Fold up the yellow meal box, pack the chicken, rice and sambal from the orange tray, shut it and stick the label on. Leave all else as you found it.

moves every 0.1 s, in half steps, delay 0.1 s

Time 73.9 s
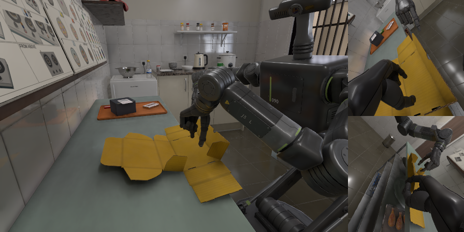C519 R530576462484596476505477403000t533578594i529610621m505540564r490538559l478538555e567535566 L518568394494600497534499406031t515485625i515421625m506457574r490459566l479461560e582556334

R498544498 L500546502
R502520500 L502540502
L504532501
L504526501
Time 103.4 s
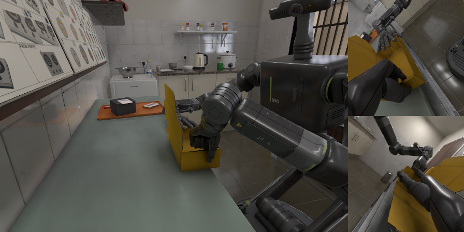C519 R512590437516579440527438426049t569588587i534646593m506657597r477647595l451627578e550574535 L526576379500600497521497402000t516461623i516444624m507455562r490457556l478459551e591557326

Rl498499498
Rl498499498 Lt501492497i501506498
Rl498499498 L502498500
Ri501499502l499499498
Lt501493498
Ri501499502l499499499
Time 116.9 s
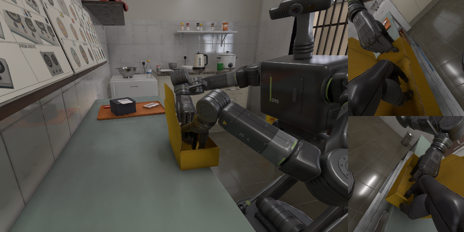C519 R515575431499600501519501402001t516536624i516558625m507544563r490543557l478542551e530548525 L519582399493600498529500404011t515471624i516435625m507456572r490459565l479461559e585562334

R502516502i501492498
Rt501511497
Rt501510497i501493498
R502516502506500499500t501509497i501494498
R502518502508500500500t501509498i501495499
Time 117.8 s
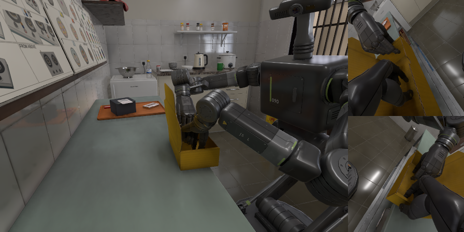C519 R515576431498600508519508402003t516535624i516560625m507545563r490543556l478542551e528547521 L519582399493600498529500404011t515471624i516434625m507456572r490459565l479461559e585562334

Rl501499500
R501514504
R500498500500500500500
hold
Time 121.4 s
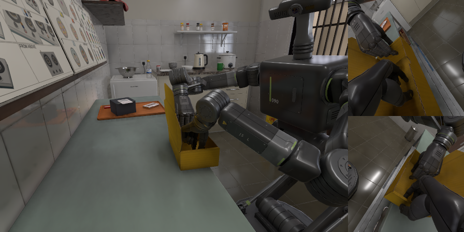C519 R513575431499600507519507402004t515534623i515564625m506544573r490540565l479539559e528547521 L519582399493600498529500404011t515471624i516434625m507456572r490459565l479461559e585562334

Rt501504499i501494499m500500498r500501498
Rt501505499i501494499l500500499
Rt501507498i501493498m500500499r500501498
R500498500496500499500t501508498i501491498m500500499l500500499
R500496500490500498500t501510497i501490497m500500499
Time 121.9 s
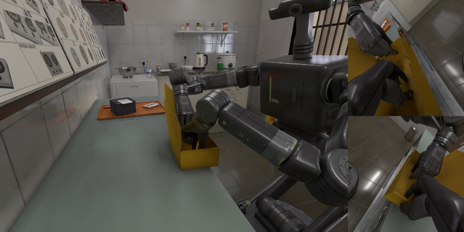C519 R513575431499600507519507402002t515536623i516561625m507544570r490541562l478539557e528547521 L519582399493600498529500404011t515471624i516435625m507456572r490459565l479461559e585562334

R502494502484500497500t501511497i502489497m500500499l501501499
R502494502482500496500t501513496i502488496m500500499r499500499
R502494502480500496500t501514495i502487495m500500499
R502494502480500496500t501515495i502485495m500500499l500500499
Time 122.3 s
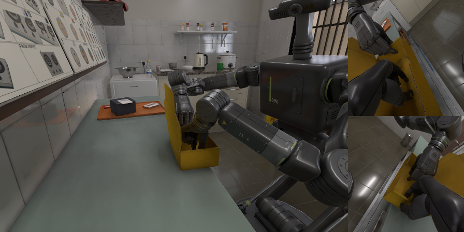C519 R513575431501600496519496402000t516536623i516560625m507544569r490541561l479540556e530549524 L519582399493600498529500404011t515471624i516435625m507456572r490459565l479461559e585562334

R500494502482500498500t502516494m500500499r500500499
R502494500t502517493i503484494m500500499l500500499
Rt502519493i503483493r500500499
Rt502520492i503481492m500500499l500500499
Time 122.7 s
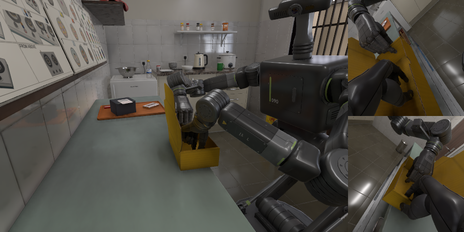C519 R513575431503599487519486403000t516537623i516559625m507544568r490541561l478540555e533552528 L519582399493600498529500404011t515472624i516435625m507456572r490459565l479461559e585562334

hold
Rt502522491i503480492m500500499r500501499
Rt503523490i504480491
Rt503524490i504480491m500501499r500501499l501501499
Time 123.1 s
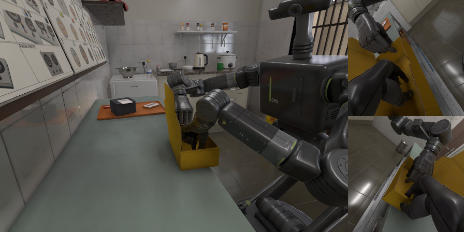C519 R513575431503599487519486403000t516538623i516556624m507544567r490541560l478540554e533552528 L519582399493600498529500404011t515472624i516435625m507456572r490459565l479461559e585562334

hold
R501498496504500501500t502524489i503481491m500501498r500501498l500501498
R503502496512500502500t502520492i503485494m500500498r500501498
R503506496516500503500t501516494i502489496m500500497r500501498
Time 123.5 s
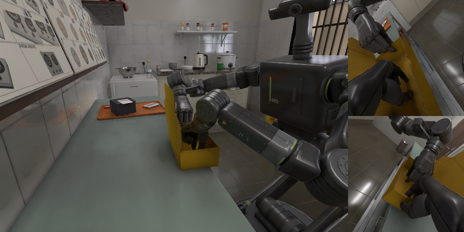C519 R513575431502599488519488402000t516539623i517555624m507545565r490542558l478541553e533551528 L519582399493600498529500404011t515472624i516435625m507456572r490459565l479461559e585562334

R503508496516500503500t501513495i501491496r500500498l500500499
R503510496518500502500t501511496i500492497
R503514496518500502500t501510497i501493498r500500499
R502514498514500503500t501509497i501494498
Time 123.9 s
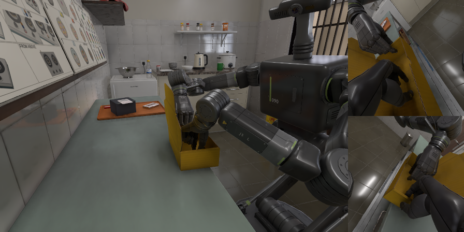C519 R513575431500600500519500402000t516539623i516555624m507545563r490543556l478541551e530549524 L519582399493600498529500404012t515472624i516435625m507456572r490459565l479461559e585562334

Rt501508497i501495498
Ri500496498
Rt501508498i500496499
Rt501510497i500495499 L502506498m500500501
Rt502516494i502488496 L504486493
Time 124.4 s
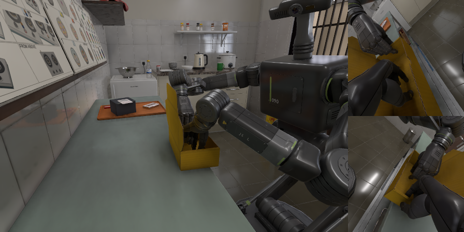C519 R513576431499600503519503402000t516539623i516556624m507545563r490543556l478541551e529548522 L519582399493600498529500404012t515472624i516435625m507456572r490459565l479461559e585562334

Rt502519492i503484493 L507460487t500505500i499495500r500500501
Rt502520492i503483493 L508430483t500505500i499495500m500500501l500500501
Ri503484493 L510418482
R502502498 L509418477502498500500
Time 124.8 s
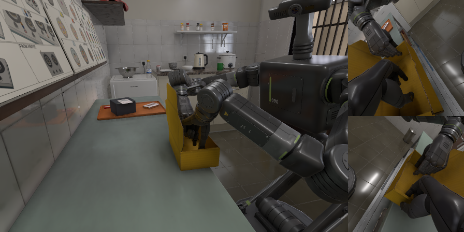C519 R513576431499600503519504402000t516540623i516555624m507545563r490543556l478541551e529548522 L520573396493600498529500404019t515477624i515429625m507456574r490459565l479461559e584559333

R500498498500500500500 L510428469504496501500i500499500
R491496496500494500500 L514444454511490504500
R477496493500486500500 L518464442519482506500
R469496490500482500500 L520480433523476507500
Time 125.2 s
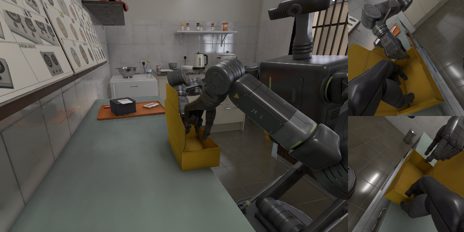C519 R511576431499600503521503402000t516541623i517556624m507545563r490543556l478541551e529548522 L522560389491600503534506406021t515478624i515428625m507456574r490459566l479461560e585553329

R468498489502482500500 L518486430525476507500t500502500i500498500
R479498494502488500500 L518488430525476507500t500505500i500496500
R492498498 L520488431525476509500i500496500
L520486431525474509500
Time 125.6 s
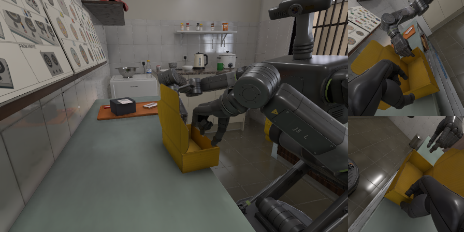C519 R505576429499600504532504405000t516541623i517556624m507545563r490543556l478541551e527548516 L525557375484597518549524416025t515481624i515425625m507456574r490459566l479461560e600557320

R502498502500500502500 L520486431525474507500
L517490438518470502500
L513496448511466494500
L510498453506462491500e549482479
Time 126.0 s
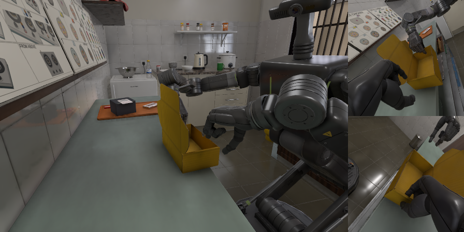C519 R505576429498600503532504405000t516541623i517556624m507545563r490543556l478541551e527548516 L528555362476593528563537432028t514483624i515423625m507456574r490459566l479461560e616560314

L510500453504462489500e547478481
R502498502 L512500453504462489500
L512500453506460489500
L512498451506460491500
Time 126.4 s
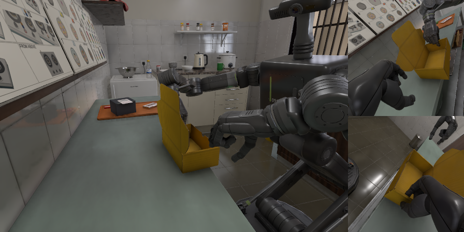C519 R505576429498600503532504405000t516541623i517556624m507545563r490543556l478541551e527548516 L530555351476594526582534454028t514483624i515423625m507456574r490459566l479461560e626556311

L512498451506460491500
L514498452504462489500
L514500452504462489500
L516500452506462491500
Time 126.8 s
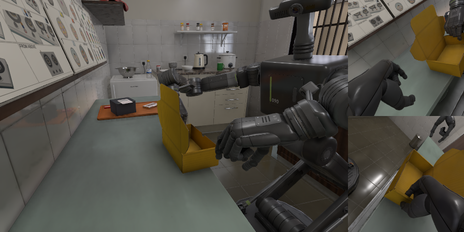C519 R505576429498600503532504405000t516541623i517556624m507545563r490543556l478541551e527548516 L533555341476594523594529480028t514483624i515423625m507456574r490459566l479461560e634551308

L516500452506462491500
L513498468504474493500
L504498489501488496500
hold
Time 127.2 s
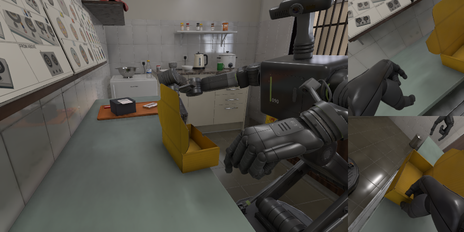C519 R505576429498600503532504405000t516541623i517556624m507545563r490543556l478541551e527548516 L535556332476595521597524503028t514483624i515423625m507456574r490459566l479461560e640547307

hold
L502496502
hold
R501498504
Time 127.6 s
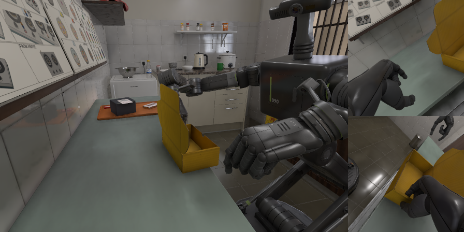C519 R505576429498600504532504405000t516541623i517556624m507545563r490543556l478541551e527548516 L535556332476595521597524503028t514483624i515423625m507456574r490459566l479461560e640547307

R501498506 L504496503
Rt503518492
hold
hold
B501498500
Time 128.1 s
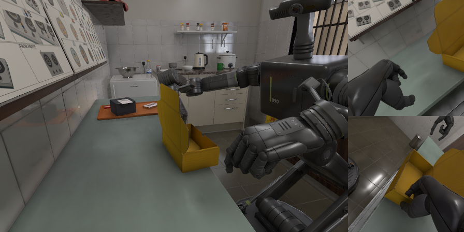C519 R505576429498600503532504405000t516541623i517556624m507545563r490543556l478541551e527548516 L535555332476595521597524503028t514483624i515423625m507456574r490459566l479461560e641547307

B503490500
B507478500
B512465500
B516453500
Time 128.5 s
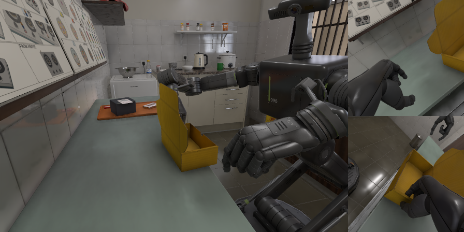C519 R503575432498600504532504405000t516541623i517556624m507545563r490543556l478541551e524548520 L534556335476595521597524503028t514483624i515423625m507456574r490459566l479461560e638547310

B519444499
B521439499
B522438500
L502498498 B521441500
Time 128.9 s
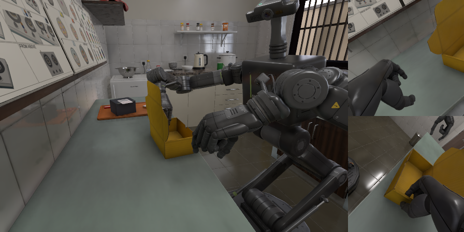C519 R489576451498600503531504405000t516541623i517556624m507545563r490543556l478541551e511548538 L518555355476595521597524503028t514483624i515423625m507456574r490459566l479461560e623547329

R505496497500500500500 B519445500
B515453500
B512462500
B508476500
